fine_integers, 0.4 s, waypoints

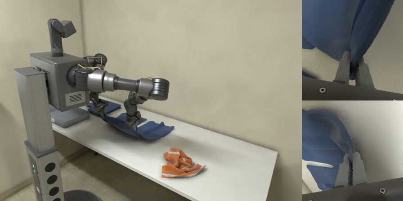R 401 -276 141, 35 17 -92, -91 -16 -38, 3. L 386 59 113, 39 -4 -92, -91 -15 -38, 11. Base. Camera -482 -1243 850, 68 64 -36, 69 -72 4
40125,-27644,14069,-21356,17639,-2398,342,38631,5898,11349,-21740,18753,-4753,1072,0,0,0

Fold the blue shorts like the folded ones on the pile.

38828,-27925,13047,-21498,17757,-2270,0,37434,5691,10445,-21934,18881,-4640,571,-14,0,1
